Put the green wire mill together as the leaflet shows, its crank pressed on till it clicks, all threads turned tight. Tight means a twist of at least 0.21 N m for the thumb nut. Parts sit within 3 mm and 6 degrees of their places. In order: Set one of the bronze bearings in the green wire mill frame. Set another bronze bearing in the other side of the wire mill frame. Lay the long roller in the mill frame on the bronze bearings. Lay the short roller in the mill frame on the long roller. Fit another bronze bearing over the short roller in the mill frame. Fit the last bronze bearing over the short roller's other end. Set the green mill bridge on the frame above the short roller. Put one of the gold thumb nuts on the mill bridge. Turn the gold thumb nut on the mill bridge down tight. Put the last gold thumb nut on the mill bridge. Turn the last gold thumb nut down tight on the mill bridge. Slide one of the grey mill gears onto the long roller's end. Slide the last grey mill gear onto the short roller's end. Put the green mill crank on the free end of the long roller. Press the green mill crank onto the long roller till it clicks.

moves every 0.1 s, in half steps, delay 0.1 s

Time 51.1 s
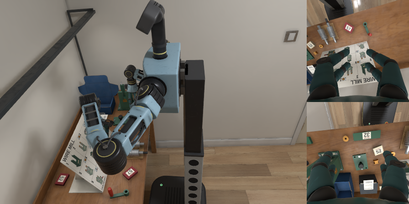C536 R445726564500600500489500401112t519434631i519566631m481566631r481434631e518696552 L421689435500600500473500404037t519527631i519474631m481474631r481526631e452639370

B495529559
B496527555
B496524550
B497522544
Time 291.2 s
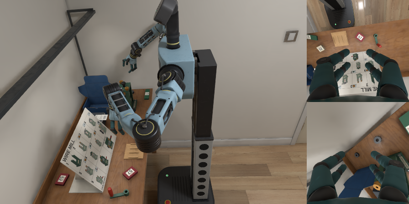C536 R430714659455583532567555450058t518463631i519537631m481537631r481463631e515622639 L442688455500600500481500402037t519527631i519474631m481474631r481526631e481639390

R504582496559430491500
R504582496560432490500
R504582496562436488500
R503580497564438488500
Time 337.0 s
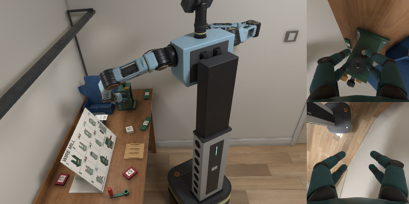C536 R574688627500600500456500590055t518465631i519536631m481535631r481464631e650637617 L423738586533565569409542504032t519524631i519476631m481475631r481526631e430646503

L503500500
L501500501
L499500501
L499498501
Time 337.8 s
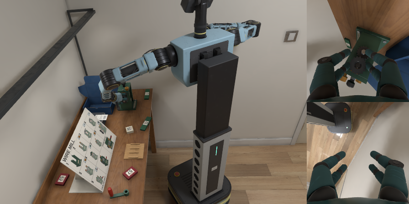C536 R574688627500600500456500590055t518465631i519536631m481535631r481464631e650637617 L423738587533565569409542504032t519524631i519476631m481475631r481526631e430646503

hold
hold
hold
L502498507
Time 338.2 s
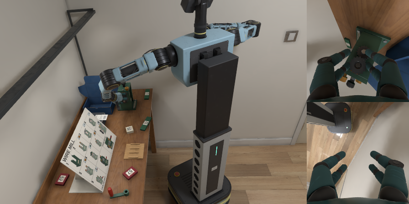C536 R574688627500600500456500590055t518465631i519536631m481535631r481464631e650637617 L423738588533565569409542504032t519524631i519476631m481475631r481526631e430646504

L502498513
L504498520
L504496520t500506500i500494500m500533484r500466484
L504496514t500512500i500488500m500527488r500473488
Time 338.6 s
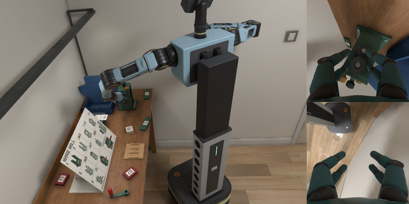C536 R574688627500600500456500590055t518465631i519536631m481535631r481464631e650637617 L424738591533565569409542504034t519525631i519475631m481475631r481526631e430647505

Lm500525488r500474488
Lm500523489r500476489
Lm500521490r500477490
Lm500520492r500479491
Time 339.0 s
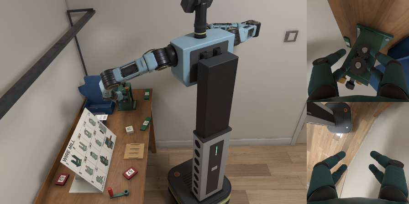C536 R574688627500600500456500590055t518465631i519536631m481535631r481464631e650637617 L424738592533565569409542504054t519536631i519465631m481475630r481527630e430647506

Lm500518493r500480492
Lm500516494r500482493
Lm500514495r500483494
Lm500512496r500484495
Lm500510497r500486496
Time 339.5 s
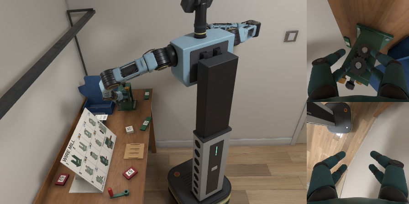C536 R574688627500600500456500590055t518465631i519536631m481535631r481464631e650637617 L424738592533565569409542504055t519536631i519464631m481475629r481527630e430647506

Lm500508498r500487497
Lm500506499r500489498
Lm500504499r500491498
Lm500502500r500492499
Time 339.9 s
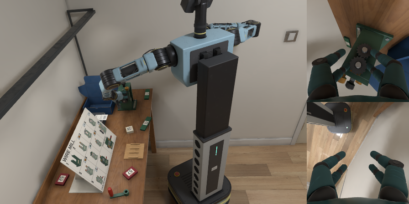C536 R574688627500600500456500590055t518465631i519536631m481535631r481464631e650637617 L424738592533565569409542504055t519536631i519464631m481474630r481527630e430647506

Lm500501500r500494499
Lm500499500r500496500
Lm500498500r500498500
Lm500497500r500499500
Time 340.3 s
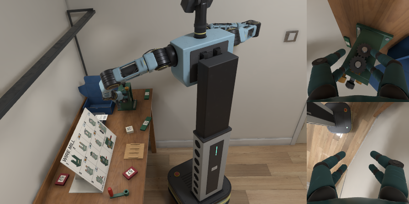C536 R574688627500600500456500590055t518465631i519536631m481535631r481464631e650637617 L424738592533565569409542504055t519536631i519464631m481472630r481527630e430647506

Lm500495501r500501500
Lm500493501r500502500
Lr500504501
Lr500504501
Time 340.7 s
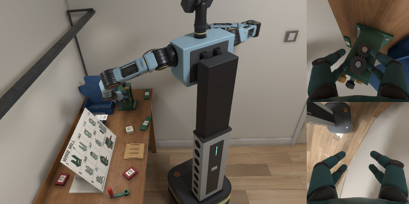C536 R574688627500600500456500590055t518465631i519536631m481535631r481464631e650637617 L424738592533565569409542504055t519536631i519464631m481467631r481529630e430647506

Lr500505501
Lr500505500
Lm500499500
hold
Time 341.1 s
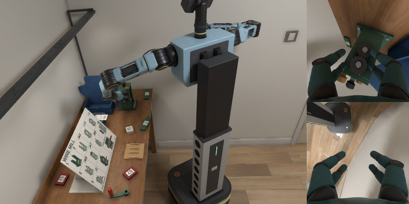C536 R574688627500600500456500590055t518465631i519536631m481535631r481464631e650637617 L424738592533565569409542504055t519536631i519464631m481465631r481535631e430647506

hold
L495488488
L490474475t500495500i500505500m500505500r500495500
L484458464
L482446463t500495500i500505500m500505500r500495500
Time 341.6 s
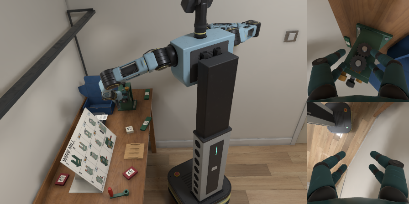C536 R574688627500600500456500590055t518465631i519536631m481535631r481464631e650637617 L423736590533565569409542504052t519534631i519466631m481466631r481534631e430645503

L486426471t500495500i500505500m500505500r500495500
L492406482t500492498i500512498m500512498r500488498
L498394493t500498500i500503500m500503500r500497500
L503396497t500489497i500516496m500516496r500484496
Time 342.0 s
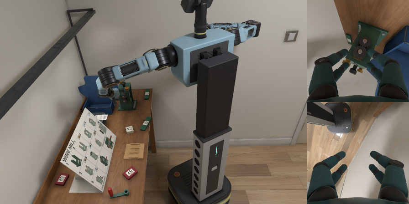C536 R574688627500600500456500590055t518465631i519536631m481535631r481464631e650637617 L420723585532565569409541504036t519526630i519474630m481474631r481526630e431636495

L503414500t500502501i500497501m500497501r500503501
L504436498r500504501
L501462499
hold
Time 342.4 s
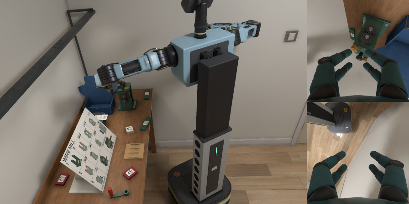C536 R574688627500600500456500590055t518465631i519536631m481535631r481464631e650637617 L420709585532565569409541504035t519526631i519475631m481475631r481525631e432632490

hold
hold
hold
B500500501
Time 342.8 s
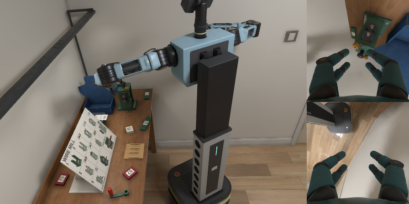C536 R574688627500600500456500590055t518465631i519536631m481535631r481464631e650637617 L420708585533565569409542504039t519528631i519473631m481473631r481527631e432632490

B496501507
L501498499 B489503520
B480505535
B472506549
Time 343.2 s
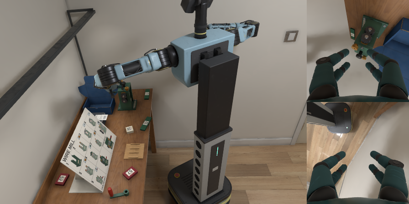C536 R571689626500600499453501588055t518465631i519536631m481535631r481464631e648637617 L419708578530565570409542501039t519528631i519473631m481473631r481528631e434632485

B466507560
B461508569
B458508575
B457508577
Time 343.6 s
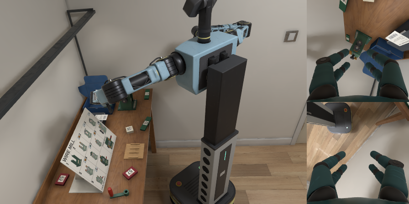C536 R557688611500600500438500579055t518465631i519536631m481535631r481464631e636637618 L416708537517565574410542485039t519528631i519473631m481473631r481528631e446631452

B458508576
B460508572
B464508565
B470507555
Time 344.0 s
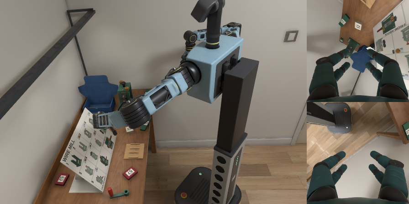C536 R544688593500600500423500563055t518465631i519536631m481535631r481464631e619637616 L422708490501565576416542466039t519528631i519473631m481473631r481528631e470632413

L502498504500500500500 B477505543
B484503529
B492502513
L500500506
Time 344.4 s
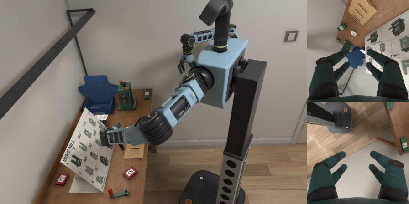C536 R539688582500600500416500554055t518465631i519536631m481535631r481464631e609637614 L430708466492564576420542457039t519528631i519473631m481473631r481528631e489632392

hold
hold
hold
hold
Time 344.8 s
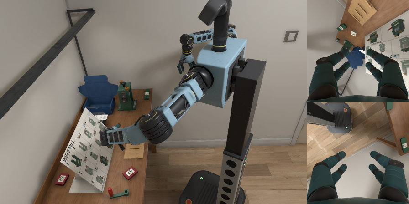C536 R539688583500600500416501554055t518465631i519536631m481535631r481464631e609637613 L429708467493565576420542457039t519528631i519473631m481473631r481528631e489632392

hold
hold
hold
hold
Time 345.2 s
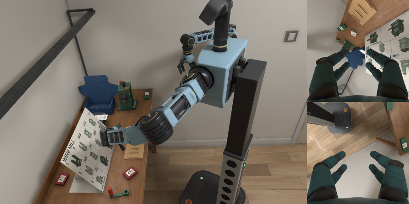C536 R539688582500600500416500554055t518465631i519536631m481535631r481464631e609637613 L430708466492565576420542457039t519528631i519473631m481473631r481528631e489632391

hold
hold
hold
hold
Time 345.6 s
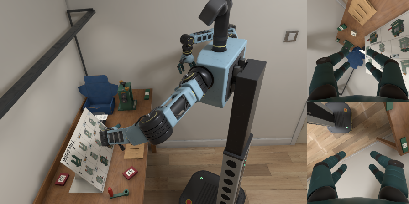C536 R539688583500600500416500554055t518465631i519536631m481535631r481464631e609637613 L429708467492565576420542457039t519528631i519473631m481473631r481528631e489632391

hold
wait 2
L505498480493508510500
L507498456486518522500
L513496426474532538500
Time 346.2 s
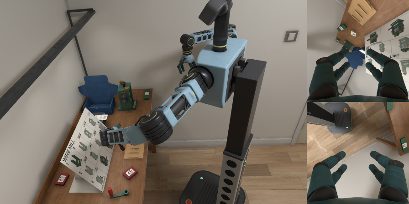C536 R539688583500600500416500554055t518465631i519536631m481535631r481464631e609637613 L430708466492565576419541457039t519528631i519473631m481473631r481528631e490631391

L516496404466542547500
L518496390460552553500
L516498386458558553500
L515506390456560552500
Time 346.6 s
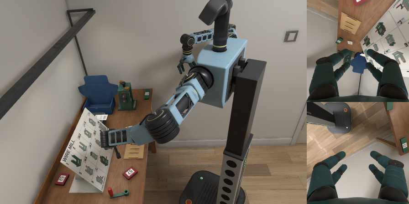C536 R539688582500600500416500554055t518465631i519536631m481535631r481464631e609637613 L431708452490575565405512471039t519528631i519473631m481473631r481528631e496626387

L514518400456562549500
L513542420456564546500
L509566439456568541500
L507588456454568537500
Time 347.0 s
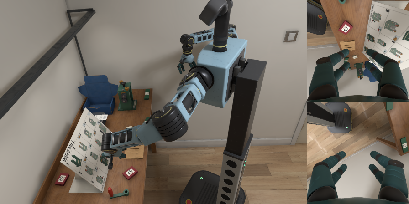C536 R539688582500600500416500554055t518465631i519536631m481535631r481464631e609637613 L433711434487586549402480508039t519528631i519473631m481473631r481528631e501622385

L507600466454570534500
L507608468452572530500
L507610471452572527500
L507612471452574524500
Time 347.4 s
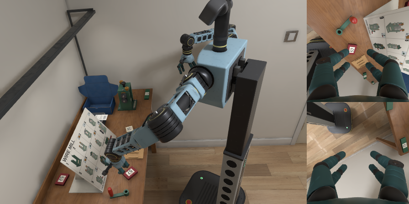C536 R539688583500600500416500554055t518465631i519536631m481535631r481464631e609637613 L434727427485594531420470552039t519528631i519473631m481473631r481528631e496626387

L507610471450574520500
L506608473451574515500
L507604474452570511500
L506586478461558508500
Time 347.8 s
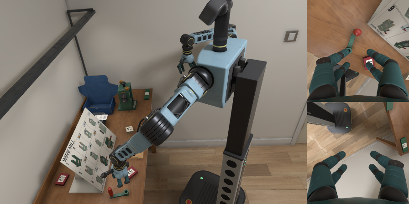C536 R539688582500600500416500554055t518465631i519536631m481535631r481464631e609637613 L435748421482598509459484590039t519528631i519473631m481472631r481528631e487637394

L506566484471544506500
L502538491482526505500
hold
L503504500
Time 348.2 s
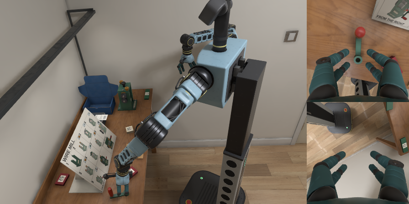C536 R539688583500600500416500554055t518465631i519536631m481535631r481464631e609637613 L435759418480598498483499599039t519528631i519473631m481472631r481528631e485643397

hold
hold
hold
hold
L500512500499498499500
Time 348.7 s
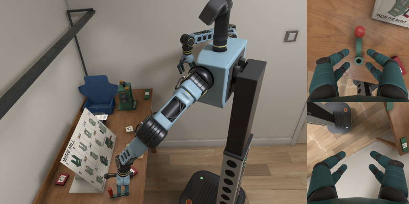C536 R539688583500600500416500554055t518465631i519536631m481535631r481464631e609637613 L435760418479598497483500599039t519528631i519473631m481472631r481528631e485643397

L500524503
L499534504
L499536504e484526524
L500534503
